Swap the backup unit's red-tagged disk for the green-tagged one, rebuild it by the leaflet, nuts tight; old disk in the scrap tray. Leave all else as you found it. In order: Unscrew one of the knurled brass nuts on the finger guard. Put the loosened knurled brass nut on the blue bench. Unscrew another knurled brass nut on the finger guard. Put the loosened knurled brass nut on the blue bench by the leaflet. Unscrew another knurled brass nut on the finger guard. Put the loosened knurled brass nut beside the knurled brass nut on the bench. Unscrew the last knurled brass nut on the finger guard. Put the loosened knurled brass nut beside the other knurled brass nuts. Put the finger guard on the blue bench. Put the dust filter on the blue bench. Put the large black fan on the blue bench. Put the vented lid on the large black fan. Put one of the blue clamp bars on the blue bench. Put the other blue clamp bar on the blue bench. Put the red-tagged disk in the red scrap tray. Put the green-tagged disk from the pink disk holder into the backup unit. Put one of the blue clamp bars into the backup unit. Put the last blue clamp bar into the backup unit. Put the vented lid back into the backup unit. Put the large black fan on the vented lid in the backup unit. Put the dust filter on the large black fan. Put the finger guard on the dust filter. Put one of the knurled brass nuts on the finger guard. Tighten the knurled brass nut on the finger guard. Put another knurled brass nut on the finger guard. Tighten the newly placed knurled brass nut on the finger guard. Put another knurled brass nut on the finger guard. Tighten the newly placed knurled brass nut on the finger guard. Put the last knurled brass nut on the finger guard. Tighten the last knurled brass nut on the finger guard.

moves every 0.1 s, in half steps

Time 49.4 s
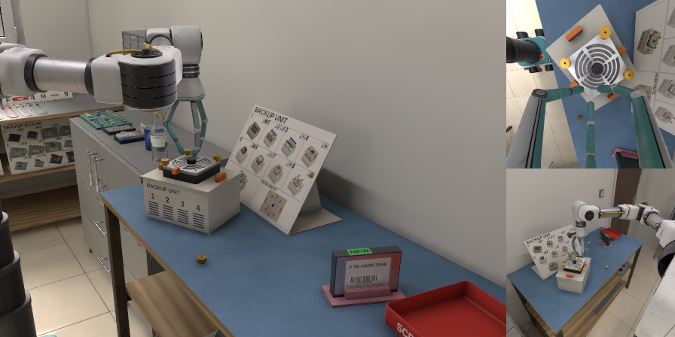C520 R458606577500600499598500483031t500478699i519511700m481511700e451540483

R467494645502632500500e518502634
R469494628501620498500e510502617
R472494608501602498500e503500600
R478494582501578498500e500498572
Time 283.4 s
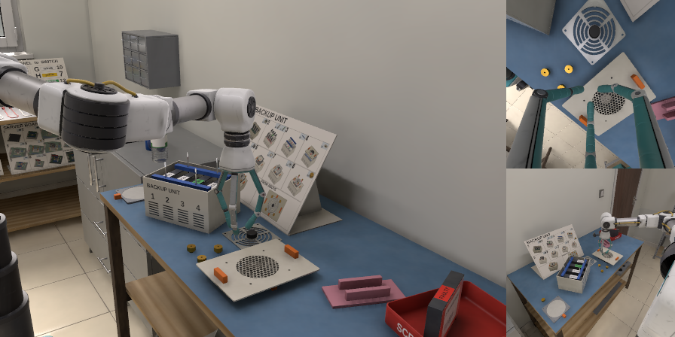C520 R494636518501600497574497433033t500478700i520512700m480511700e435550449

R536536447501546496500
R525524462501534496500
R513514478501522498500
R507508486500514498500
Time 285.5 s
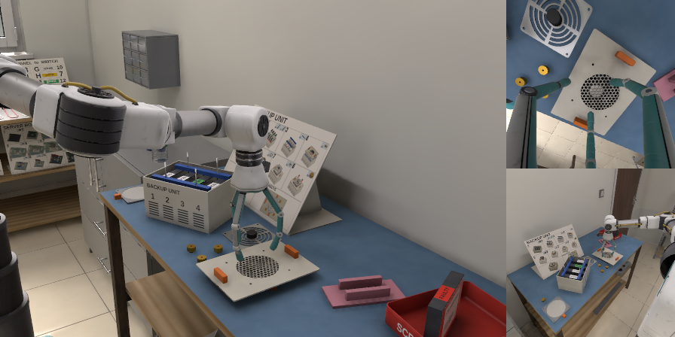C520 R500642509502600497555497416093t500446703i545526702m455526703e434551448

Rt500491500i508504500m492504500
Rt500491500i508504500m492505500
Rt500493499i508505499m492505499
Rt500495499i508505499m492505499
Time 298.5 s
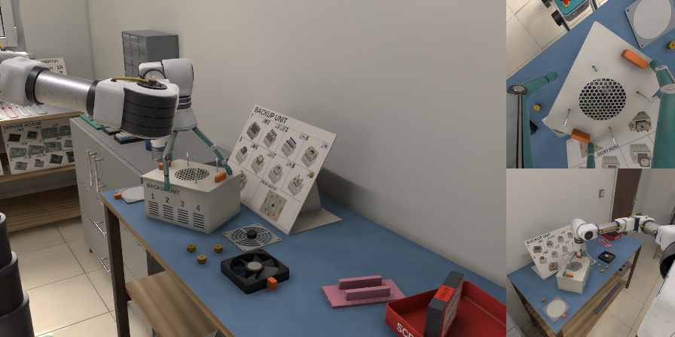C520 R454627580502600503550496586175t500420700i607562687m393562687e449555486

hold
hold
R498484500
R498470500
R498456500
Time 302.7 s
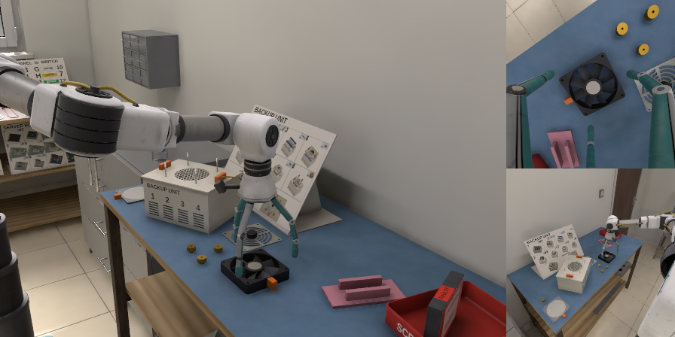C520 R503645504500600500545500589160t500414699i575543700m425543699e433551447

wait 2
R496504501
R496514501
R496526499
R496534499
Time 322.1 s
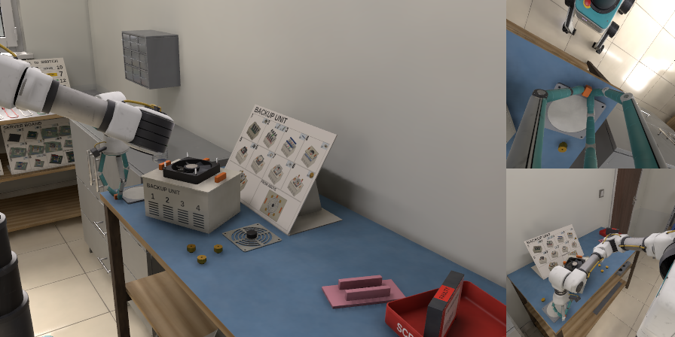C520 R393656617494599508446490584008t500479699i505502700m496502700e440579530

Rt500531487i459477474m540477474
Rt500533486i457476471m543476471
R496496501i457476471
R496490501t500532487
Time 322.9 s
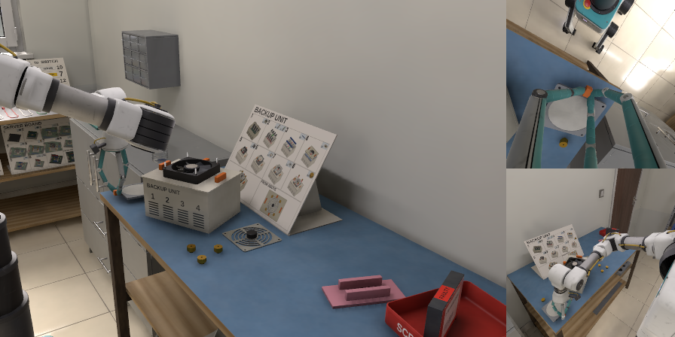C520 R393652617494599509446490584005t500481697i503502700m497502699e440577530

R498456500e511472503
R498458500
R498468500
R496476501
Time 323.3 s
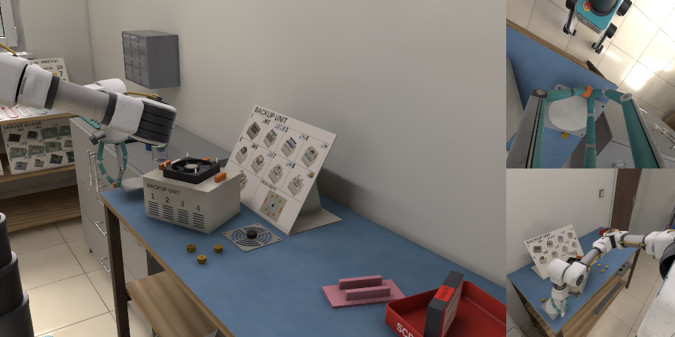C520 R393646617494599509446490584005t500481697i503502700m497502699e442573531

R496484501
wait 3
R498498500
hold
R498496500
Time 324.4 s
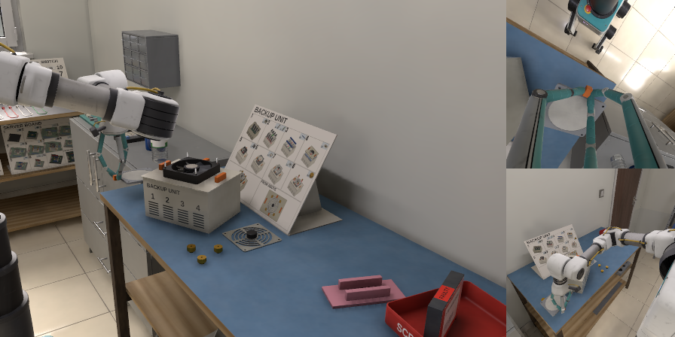C520 R394640616494599509445490583005t500481697i503502700m497502699e443570530

R524394479500492502500
R528376474499492502500
R535370468499490502500
R542376462499488502500
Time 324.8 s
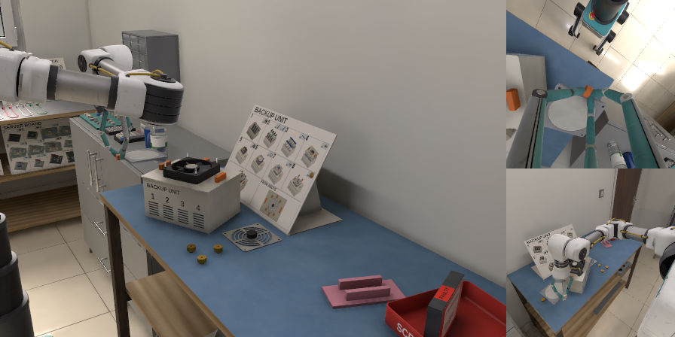C520 R400619611492599508441489580005t500482697i503502700m497502699e448560526

R552392454500486502500
R565408446500484502500
R578430434500480500500
R590448425500476500500
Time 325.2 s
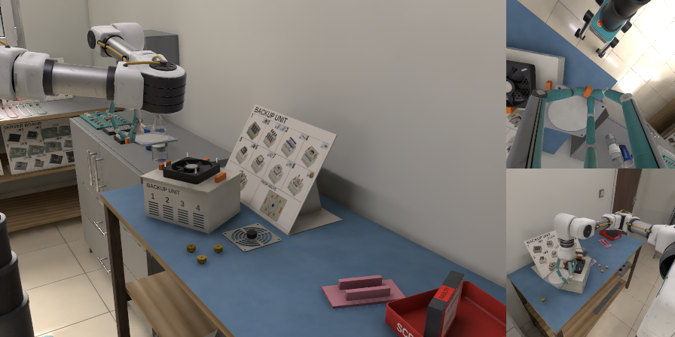C520 R411605602491599508434488574005t500482697i503502700m497502699e451551515

R602468414502474500500
R608480408502472500500e500482374
R605490411502474500500
R596494417502474500500
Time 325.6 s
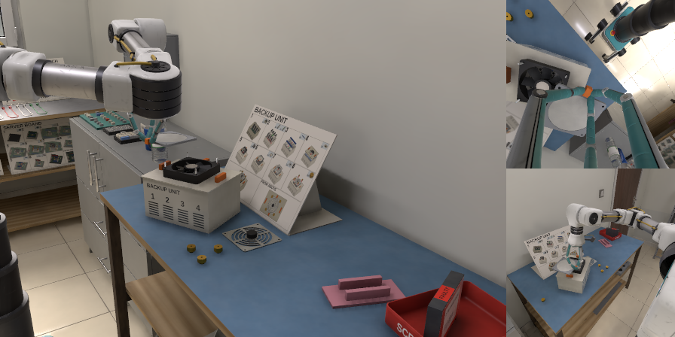C520 R429602588489599508423486563005t500482697i503502700m497502699e452548495

R588504426502476500500
R583514431502478500500
R575520437500480500500
R563520447500484500500
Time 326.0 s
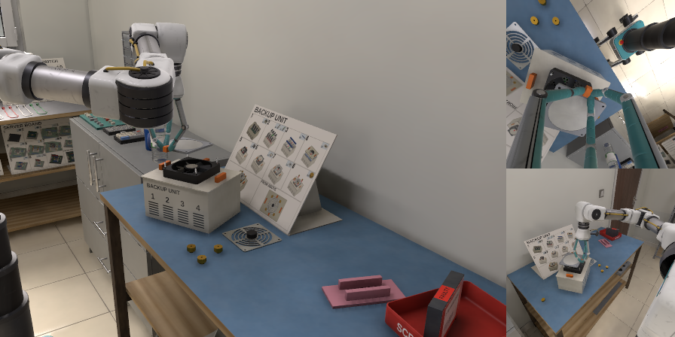C520 R442604576487599508416485553005t500482697i503502700m497502699e450548482

R544520462500488500500
R527522477
R512522489
R503516497
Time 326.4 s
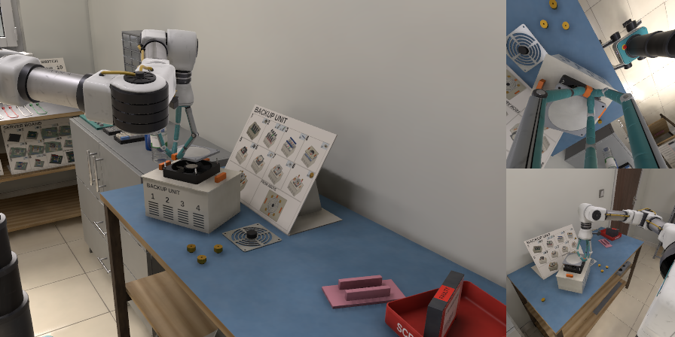C520 R447608572487599508414485549005t500482697i503502700m497502699e448550477

hold
R498502500500498498500
hold
hold
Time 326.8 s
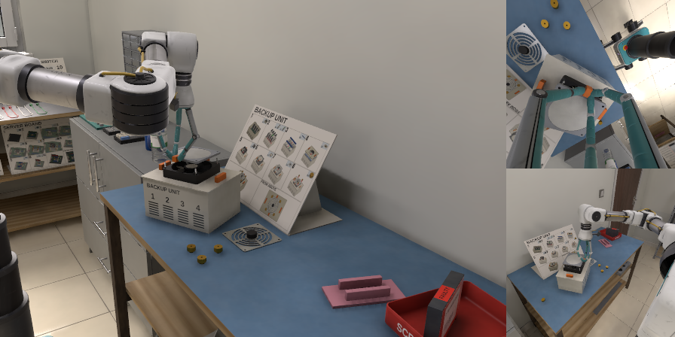C520 R448609572487599508414485549005t500482697i503502700m497502699e448550477

hold
R496498499500502500500
R494502500502502500500
R492506500
R494510500502502500500
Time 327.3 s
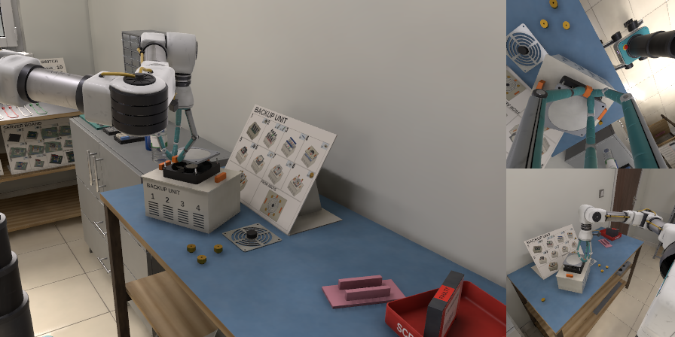C520 R447609572487599508414485549005t500482697i503502700m497502699e448550476

R496512499
R496512501
R496510501
R496508501
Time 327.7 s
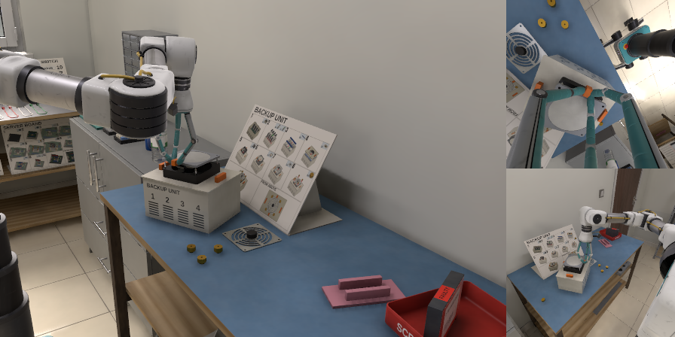C520 R447612572487599509415485550005t500482697i503502700m497502699e447551475

R496506501
R498506500
R498508500
R498510500
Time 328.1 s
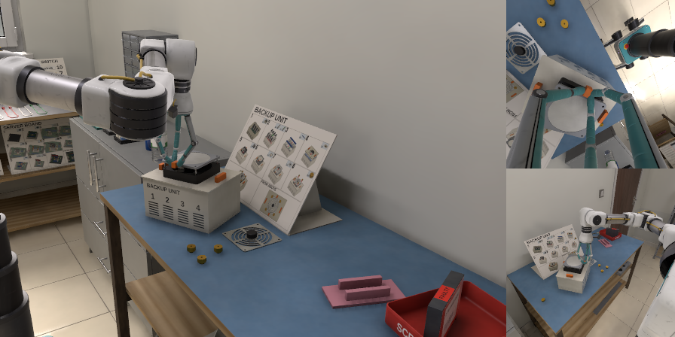C520 R447613572487599509415485550005t500482697i503502700m497502699e447552475

R496510501
R496510501
R496510501
R496510501
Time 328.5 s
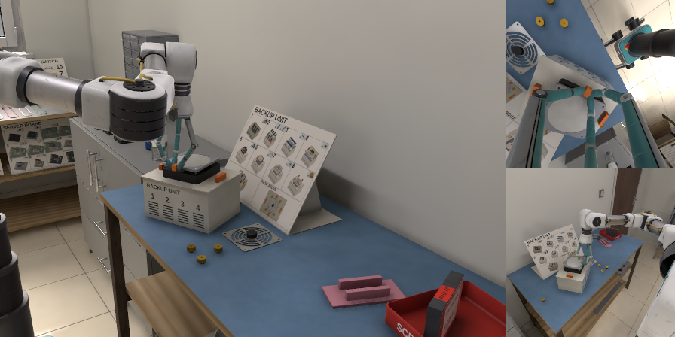C520 R447615572487599509415485550005t500482697i503502700m497502699e447553475

R496510501
R498508500
R498506500
hold
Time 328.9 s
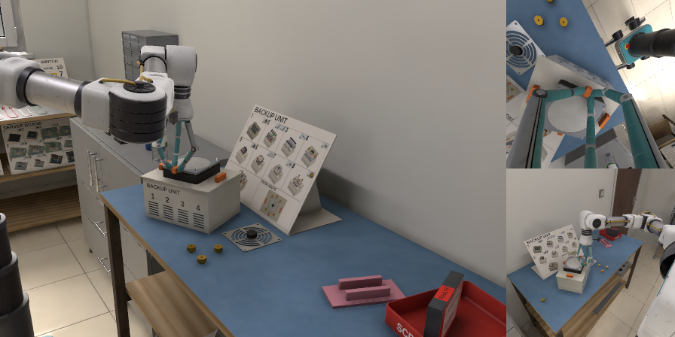C520 R447617572487599509415485550005t500482697i503502700m497502699e447554475

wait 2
Rt500524491i467481480m533481480
Rt500508498i488493495m512493495
Rt500499500i501500500m499500500
R496494501t500499500i501500500m499500500
R496480501t500499500i501500500m499500500
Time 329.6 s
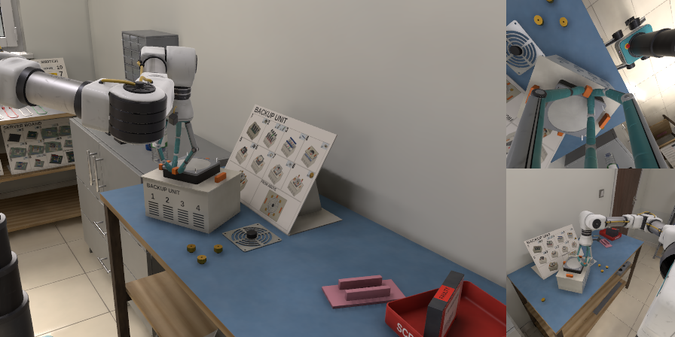C520 R447617572487599509415485550010t500479698i506504700m495504700e447554475

R498464500500500498500t500499499i501500499m499500499
R502452500t500494500i505503499m494503499e503474497
R509452496t500487501i516509499m483509499
R524462490497498497500t500486502i520511500m479511500
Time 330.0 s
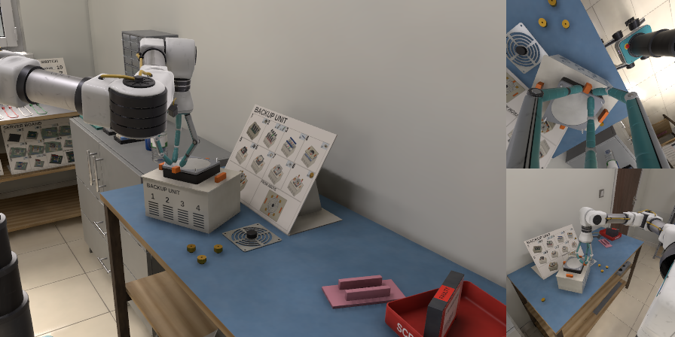C520 R448611572488599509414486550026t500471698i513508699m487508699e448551475

R541474483t500492501i514507500m487507500
R562484476497498497500t500498501i505503500
R577490470497498497500t500502500
R598496462497498495500t500503500
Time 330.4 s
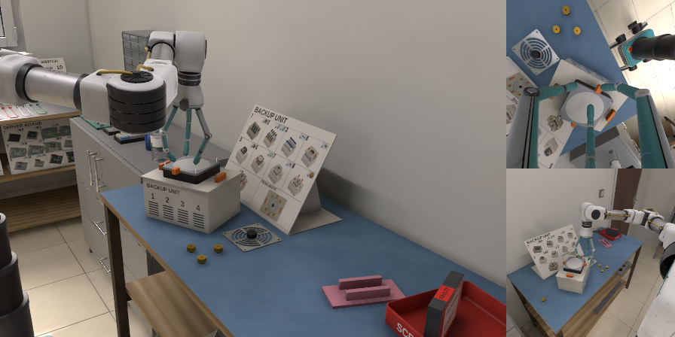C520 R457608568489599507414487549051t500464699i526515700m474515699e447549474

R611500457496496493500t500504500
R619512455496496493500t500504500
R614524454496496493500t500504500
R603544459496496493500
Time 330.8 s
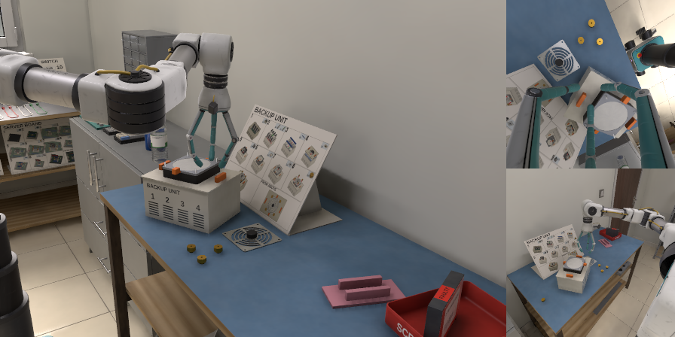C520 R476610561492600505412491547047t500469699i526515700m474515699e447549473

R588560465496498493500e498514500
R573580471496498493500
R562598476496498493500
R554610478496498491500
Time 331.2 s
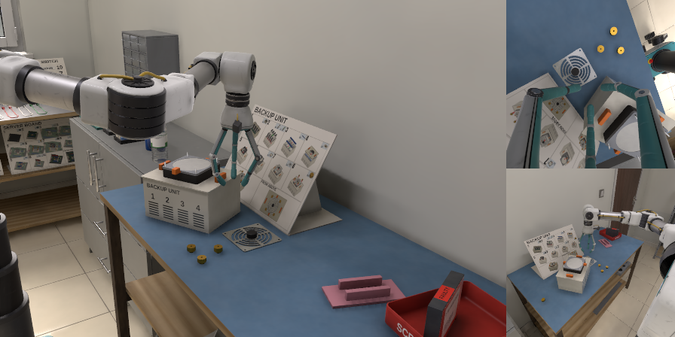C520 R490622556495600503411494546047t500471699i526515700m474515699e447552474

R549612481496498491500
R540600486
R532584488499498494500
R524562490499500494500
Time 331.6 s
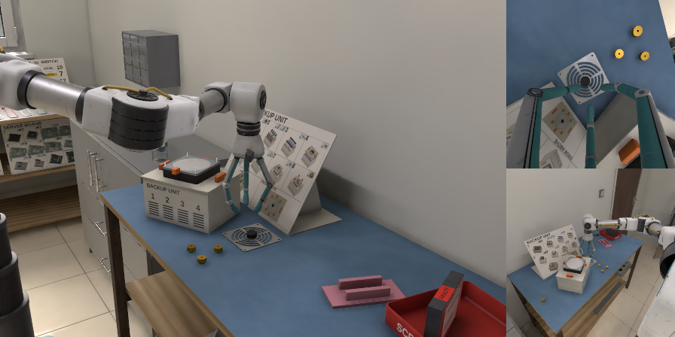C520 R497637553498600501411497545047t500471699i526515700m474515699e446559476

R516546492
R509528496499500496500
R504516499
hold
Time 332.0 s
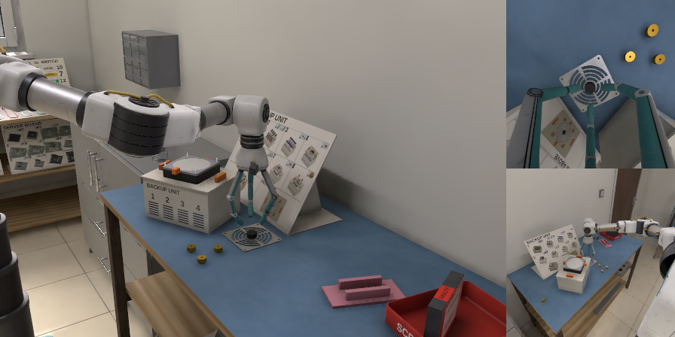C520 R500646551500600500411499545047t500471699i526515700m474515699e446561477

hold
hold
R498506500
R498514500500502500500
R498528500e500506506
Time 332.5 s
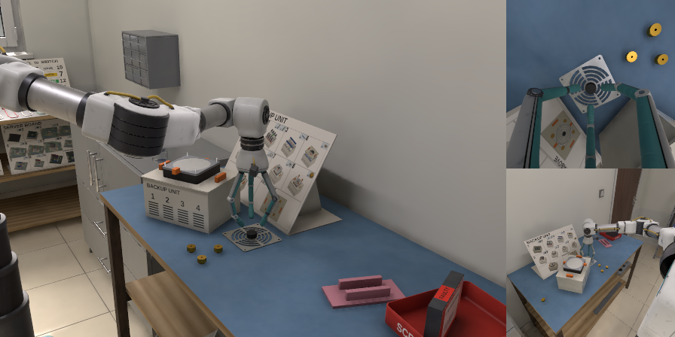C520 R500647551500600500411500545047t500471699i526515700m474515699e446562478

R498534499
R498536499
R498534499
R496528501
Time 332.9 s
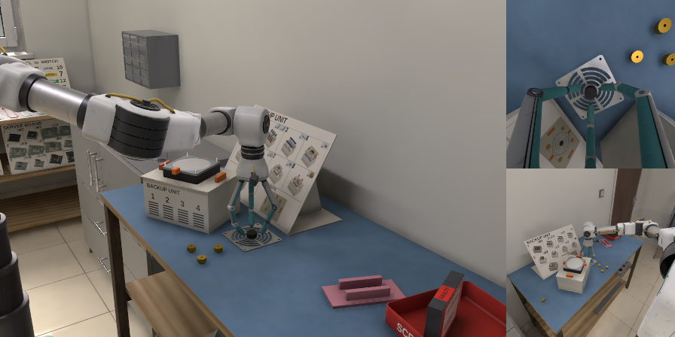C520 R501653551500600500411500546047t500471699i526515700m474515699e446563479

R496520501
R496510501
R496504501
hold
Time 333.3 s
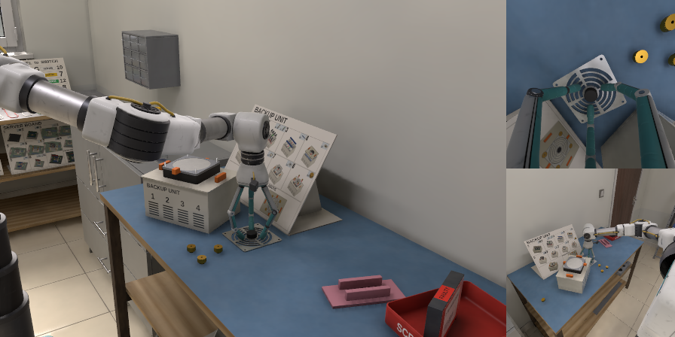C520 R501656551500600500411500546047t500471699i526515700m474515699e446564479

hold
Rt500502500i498499500m502499500
Rt500508500i493496500m507496500
Rt500512500i490494500m510494500
Rt500511500i490494500m510494500
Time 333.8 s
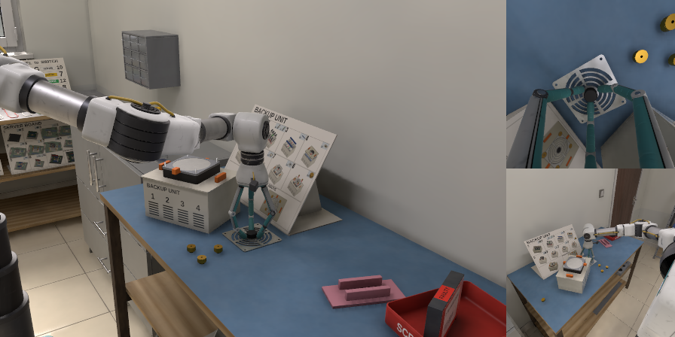C520 R500656551500600500411500546027t500481699i518510699m483510699e446565479

R498498500t500503499i496498499m504498499
Rt500509497i489494496m512493496
Rt500516494i480489492m521488491
Rt500516494i480489492m521488491
Rt500512496i485491494m517490493
R498492500
R498486500i484491494m516489494
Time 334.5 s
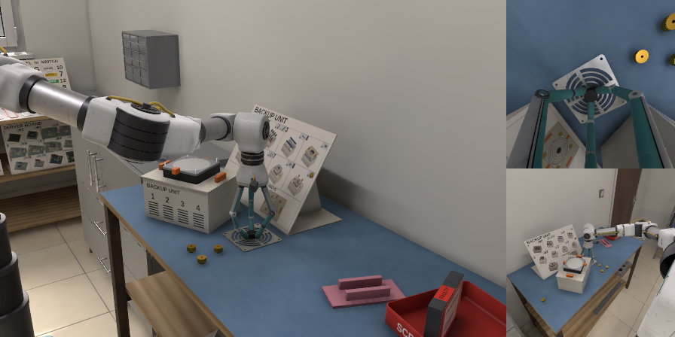C520 R500656551500600500411500546021t500484698i515508699m485509699e446565479

R498476500
R496468501
R496466501
R496466501t500512496i483490493m518488492
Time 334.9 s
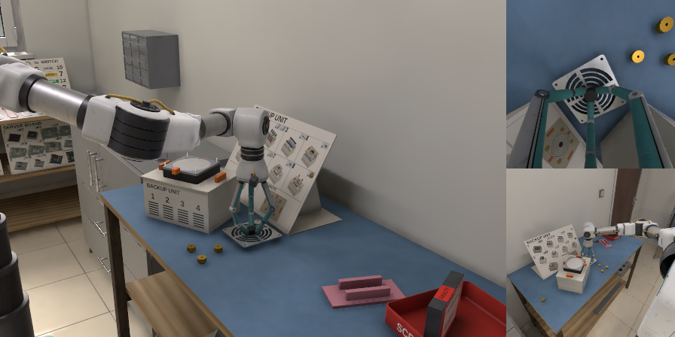C520 R500653551500600500411500546021t500484698i515509699m485509699e446563478

R498470500t500514495i481489492m521487491
R498476500t500516495i478487491m523486490
Rt500517494i477487490m524485489
hold
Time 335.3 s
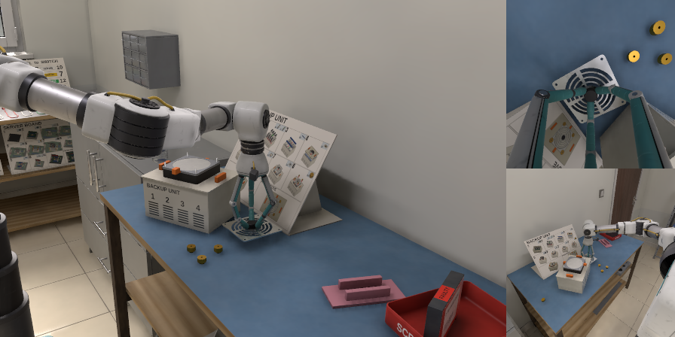C520 R501649551500600500411500546020t500484698i514508698m485509699e446562478

hold
hold
R496478501
R493460504
R491434506
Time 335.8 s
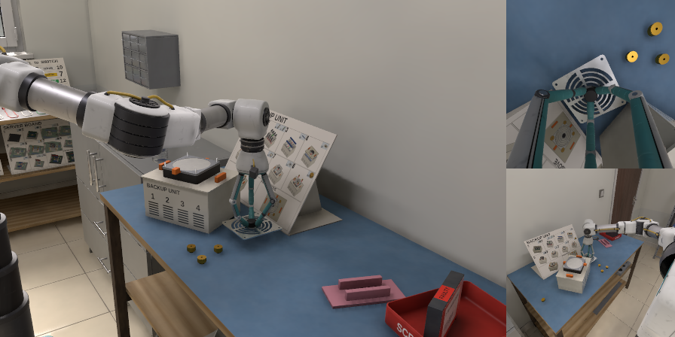C520 R500647551500600500411500546020t500484698i514508698m485509699e446561477

R487418507500498500500
R486394510500496500500
R485378512e507454494
R483362513500494500500e510446499
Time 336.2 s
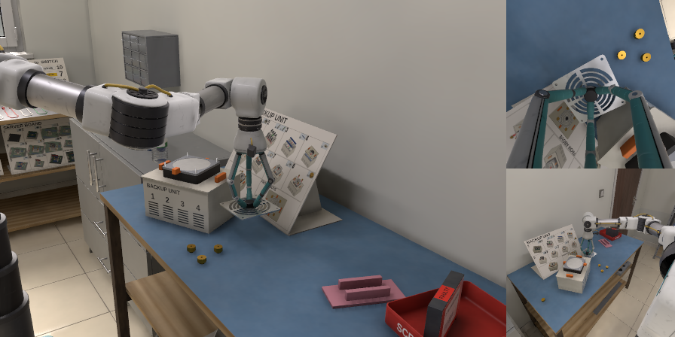C520 R499632553500600501410500545020t500484698i514508698m485509699e447556476

R479358514499494502500
R474368519499492502500
R467384525499490502500
R455410534500486500500
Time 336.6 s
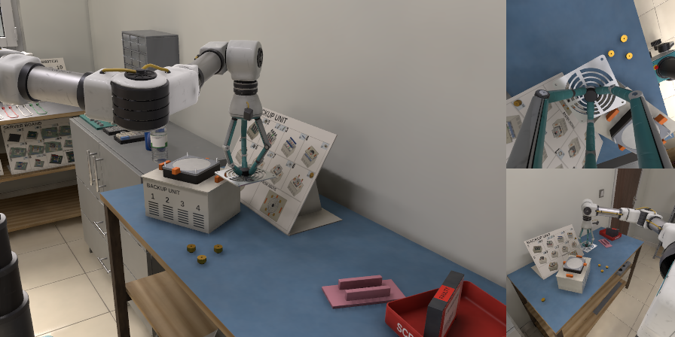C520 R495611556499600500409499541020t500484698i514508698m485509699e448548477

R442430546500482500500
R424454559500476500500
R407472573500470502500e508492533
R394486585500464502500e510494541
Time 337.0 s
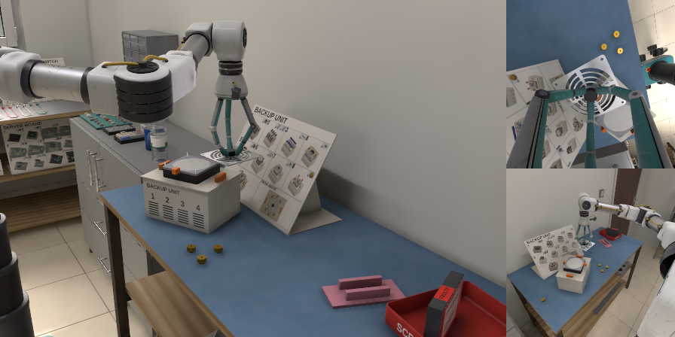C520 R485602564499600500404499529020t500484698i514508698m485509699e450545481

R389492589500462502500e510498547
R388498587500464502500
R397500580500466502500
R412506568500472502500
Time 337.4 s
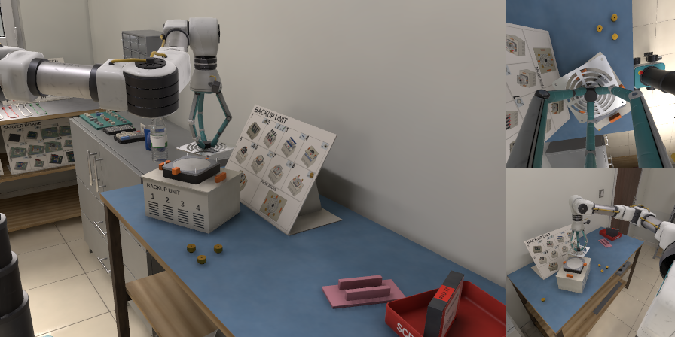C520 R467601578499600500400499509020t500484698i514508698m485509699e451545489

R430512555500478500500
R452526537500484500500
R469538524
R482542511502494501500m524484489
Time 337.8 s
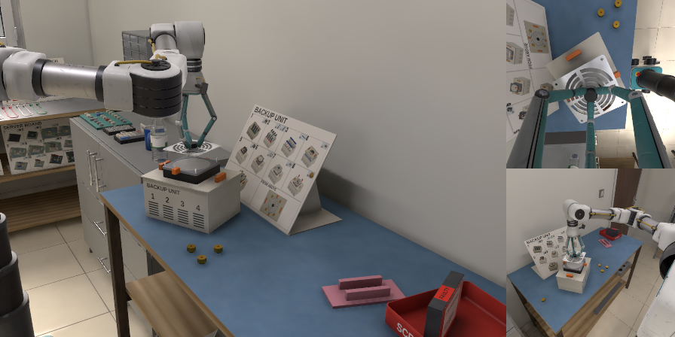C520 R458605586499600500400499499020t500484698i514508698m485509699e452548496

R491538504
R496526501
R496518501
hold
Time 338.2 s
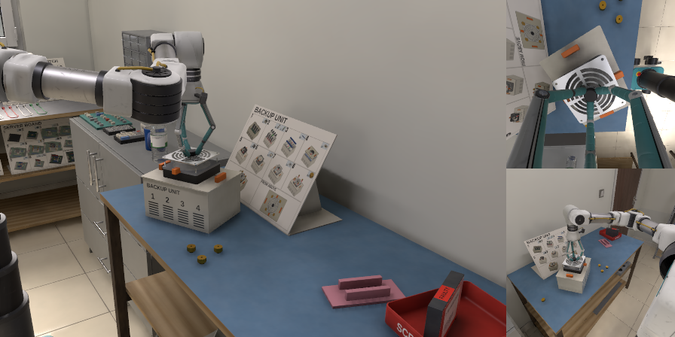C520 R458611586498600501400498497020t500484698i514508698m485508699e451551495

hold
hold
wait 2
R498500500
R498504499500498500500
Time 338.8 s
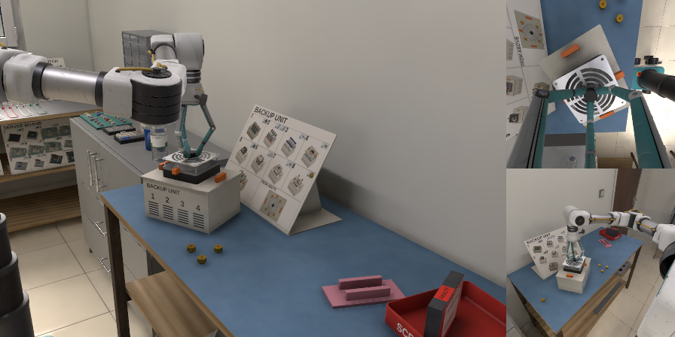C520 R458611586498600501400498497020t500484698i514508698m485508699e451551495

R498506499
R498506499
R496506501500498498500
R496506501
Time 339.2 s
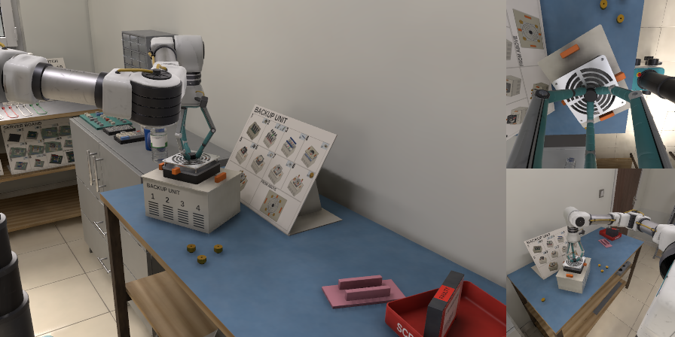C520 R458613586498600501400498496020t500484698i514508698m485508699e451552495

R496506501
R496506501t499516495i478486491m525485489
R496508501
R498508500
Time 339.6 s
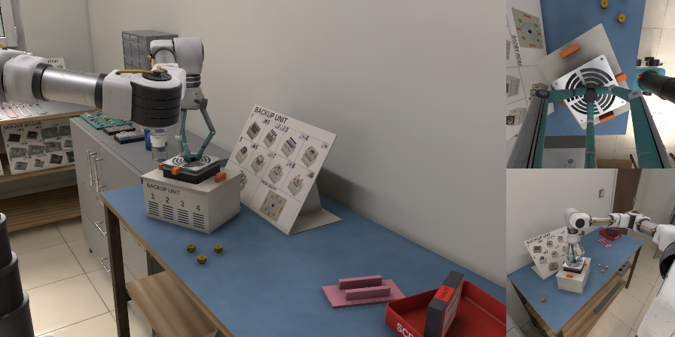C520 R457615586498600501400499496020t500484698i514508698m485508699e451552495

R498508500
R498508500
R498506500
hold
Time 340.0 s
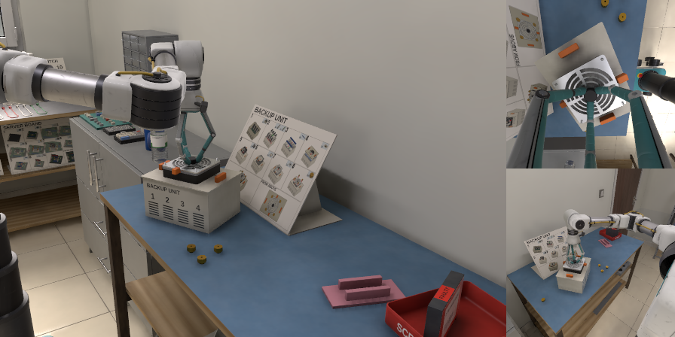C520 R458616586498600501400498496020t500484698i514508698m485508699e451553495

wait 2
R496500501t500509498i489493496m513492495
Rt500499500i500500501m500500501
Ri501500500m499500500
R496496501t500499500i501501500m499501500
R498482500t500499499i502501499m499501499
R498464499500502500500t500498500i502501500m498501500
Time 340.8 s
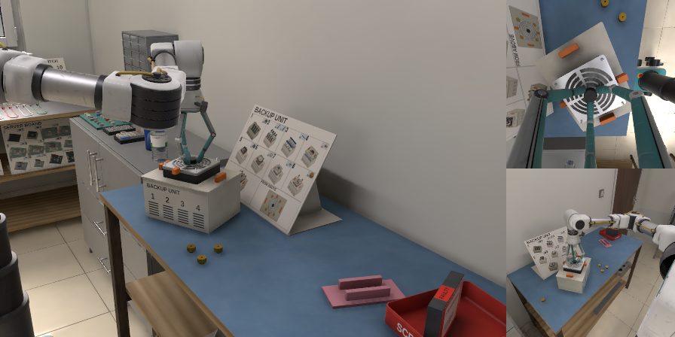C520 R458616586498600501400498496025t500481698i516509699m482509699e451553495

R499452490500508500500t500497500i502501500m498501500
R500454477500516500500i502502500m498501500
R504468453498532500500t500498501i503502501m498501501e497480455
R509480432498548500500t500498501m499501501
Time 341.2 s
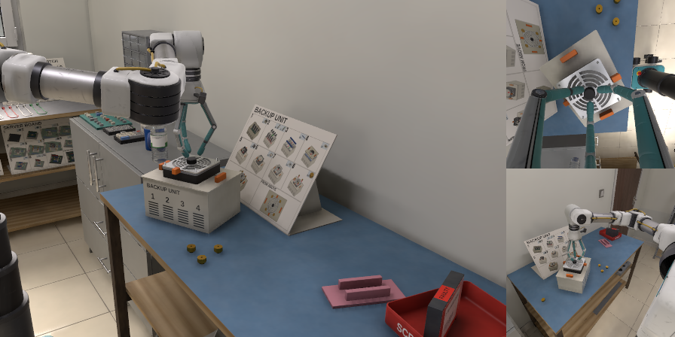C520 R458610584499600501400499501031t500478698i519511699m480510699e451550492

R514488403498568500500
R519494381498584500500t500499500m500501500
R522496368498592500500
R522500368498592500500
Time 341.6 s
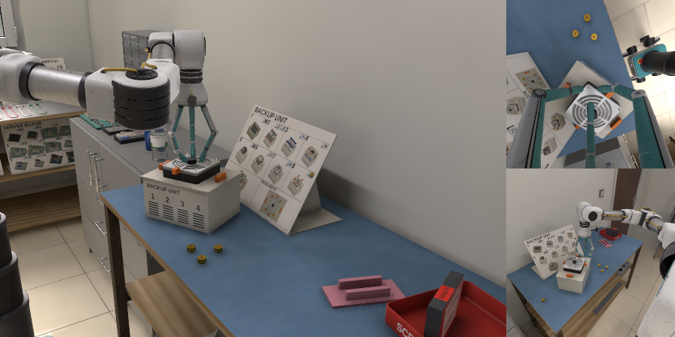C520 R462608566499600501410499545034t500476699i520512700m479512700e448548475

R518510380498586500500
R516522393498578500500
R513542406498568499500
R513562414498562499500
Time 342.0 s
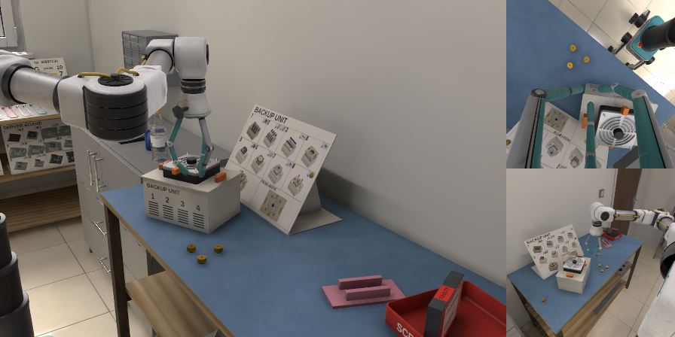C520 R465611547499600501440499580034t500476699i520512700m479512700e441548459

R513586416498560499500
R513602414498560500500
R512612412500560500500
R513610414500560498500e456504441
